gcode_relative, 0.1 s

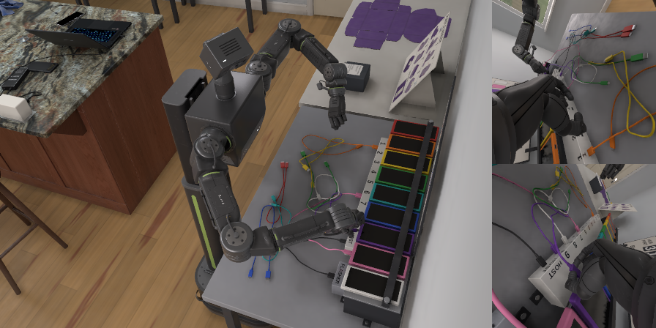R 534 -175 96, 28 0 -96, -12 99 -4, 0, tips 14 30 89, 16 47 91, 6 37 52, -9 36 47, -18 35 43. L 368 256 140, 35 0 -94, 0 100 0, 16, tips 14 -19 91, 14 -59 92, 5 -37 62, -8 -34 55, -18 -33 50. Base. Camera 712 -1091 1370, -35 61 -71, 91 40 -11

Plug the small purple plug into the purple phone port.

T1 G91 G1 X0.2 Y-0.8 Z2.1 A-2.4 B0.0 C0.8 S0.6
T2 G91 G1 X0.0 Y0.0 Z0.0 A0.0 B0.0 C0.0 S15.7
